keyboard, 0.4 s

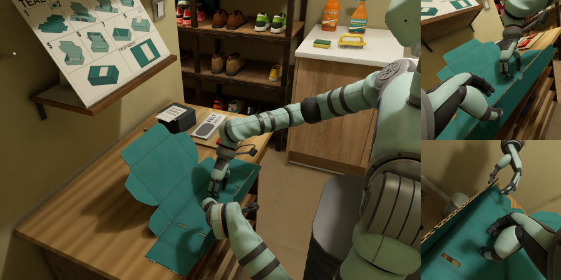R 1 752 806, 0 100 -1, -58 -1 -81, 30, tips 11 19 103, 18 62 105, 3 63 105. L -13 709 658, 13 92 36, 64 20 -74, 36, tips 11 -17 104, 18 -65 105, 4 -66 105. Base. Camera 767, -2 56 83, 100 4 0

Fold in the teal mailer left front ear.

R> z7 L> a1 f20 s68 i10 q11 l14 z4 thumb 2 3 0
